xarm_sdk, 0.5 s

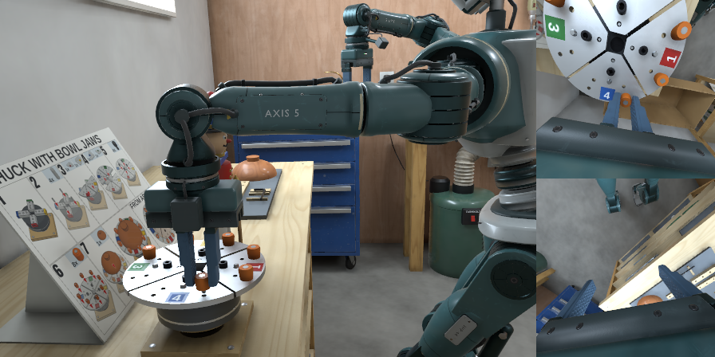R 402 -108 283, 0 0 -100, 0 100 0, 110. L 206 744 135, 0 0 -100, -87 -50 0, 19. Base. Camera -191 1112 403, 59 -77 -26, -80 -60 -6
right.set_servo_cartesian([402.2, -108.2, 283.0, 180.0, -0.1, 179.8])
right.set_gripper_position(850)
left.set_servo_cartesian([206.4, 744.1, 135.4, -179.7, 0.1, -60.0])
left.set_gripper_position(145)
base.move(0.0, 0.0, 0.0)

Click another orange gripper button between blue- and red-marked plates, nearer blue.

right.set_servo_cartesian([402.1, -108.2, 283.1, 180.0, 0.0, 179.8])
left.set_servo_cartesian([205.5, 745.6, 135.3, -179.8, 0.1, -60.0])
left.set_gripper_position(0)
